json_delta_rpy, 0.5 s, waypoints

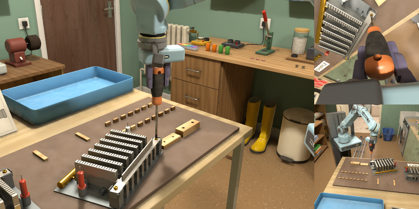R 664 70 222, 2 -3 -100, -91 -41 0, 31. Base. Camera 616 791 476, 4 -92 -40, -100 -5 1

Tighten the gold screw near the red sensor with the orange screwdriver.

{"arm": {"position": {"x": 1.7, "y": 4.7, "z": 29.4}, "rotation": {"roll": 0.0, "pitch": 0.0, "yaw": 4.7}, "grip": 0.31}}
